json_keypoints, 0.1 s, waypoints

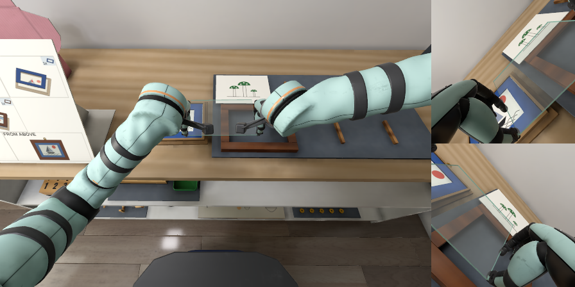R 501 -111 826, -2 0 -100, 100 0 -2, 16, tips 11 20 104, 12 60 105, 5 36 61. L 499 77 826, -2 -1 -100, -100 0 2, 17, tips 12 -19 104, 13 -60 105, 5 -36 61. Base. Head 0 46. Camera 194 0 1255, 51 0 -86, 0 -100 0
{"right": {"points": [503.4, -110.9, 945.8, 483.1, -111.0, 826.2, 519.2, -111.0, 825.5], "thumb": [11.0, 19.7, 104.2], "index": [12.1, 60.4, 104.7], "middle": [5.5, 36.4, 60.9]}, "left": {"points": [501.2, 77.9, 945.6, 480.8, 77.0, 825.9, 517.7, 77.2, 825.3], "thumb": [11.6, -18.7, 103.9], "index": [12.7, -60.1, 105.1], "middle": [5.2, -36.4, 60.6]}, "base": [0.0, 0.0, 0.000], "head": [0.000, 0.798]}

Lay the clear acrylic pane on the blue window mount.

{"right": {"points": [504.7, -60.6, 948.3, 490.1, -59.9, 827.9, 525.9, -60.3, 828.9], "thumb": [13.5, 19.3, 104.4], "index": [12.5, 59.9, 104.6], "middle": [5.4, 36.4, 60.8]}, "left": {"points": [502.5, 125.9, 946.8, 487.8, 126.1, 826.3, 524.5, 125.7, 827.4], "thumb": [13.0, -18.4, 104.0], "index": [13.2, -59.8, 105.1], "middle": [5.2, -36.7, 61.1]}, "base": [0.0, 0.9, 0.000], "head": [0.007, 0.796]}
